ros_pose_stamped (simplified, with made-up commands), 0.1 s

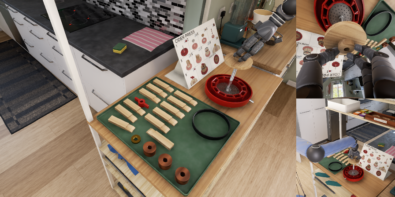R 743 -504 258, 31 42 -85, -60 78 17, 30, tips 0 -29 176, 15 33 178, -15 14 179. Base. Camera 296 295 736, 61 -38 -69, -53 -85 -1
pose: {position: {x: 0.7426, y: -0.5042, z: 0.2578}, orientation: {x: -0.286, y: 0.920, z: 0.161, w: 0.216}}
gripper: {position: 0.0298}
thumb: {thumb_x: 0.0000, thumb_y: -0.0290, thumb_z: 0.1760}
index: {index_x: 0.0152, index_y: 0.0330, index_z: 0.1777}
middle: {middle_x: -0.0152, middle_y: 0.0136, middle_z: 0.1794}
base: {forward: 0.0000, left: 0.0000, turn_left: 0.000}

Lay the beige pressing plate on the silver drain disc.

pose: {position: {x: 0.7421, y: -0.5044, z: 0.2529}, orientation: {x: -0.286, y: 0.920, z: 0.160, w: 0.216}}
gripper: {position: 0.0150}
thumb: {thumb_x: 0.0000, thumb_y: -0.0059, thumb_z: 0.1681}
index: {index_x: 0.0152, index_y: 0.0149, index_z: 0.1727}
middle: {middle_x: -0.0152, middle_y: -0.0094, middle_z: 0.1684}
